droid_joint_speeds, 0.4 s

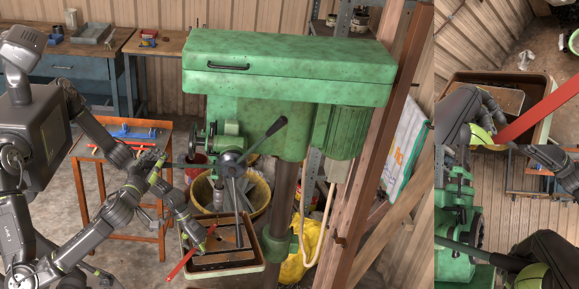R joints 23 38 -7 116 -62 51 -14, 473 -125 1197, 53 59 60, -23 79 -57, 0, tips 15 56 119, 22 59 126, 5 39 120, -12 49 120, -27 50 109. L joints 36 0 -47 54 23 -45 7, 554 -25 696, -2 -1 -100, -85 52 1, 13, tips 18 -27 107, 17 -66 108, 7 -44 73, -10 -40 65, -21 -39 59. Torso joints 446. Base. Camera 634 -1088 1864, -1 84 -54, 100 4 4

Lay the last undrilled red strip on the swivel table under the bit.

[0.00, 0.00, 0.00, -0.01, 0.00, 0.00, 0.00, 1.00, 0.000, 0.000, 0.000, 0.002, 0.015, 0.011, 0.000, 0.000, 0.000, 0.000, -0.003, 0.000, 0.000, 0.000, 0.000, 0.00, -0.01, 0.00, -0.03, 0.01, 0.02, -0.01, 0.87, 0.000, 0.000, 0.000, 0.000, 0.000, 0.000, 0.000, 0.000, 0.000, 0.000, 0.000, 0.000, 0.000, 0.000, 0.000, 0.000, 0.000, 0.000, 0.000]
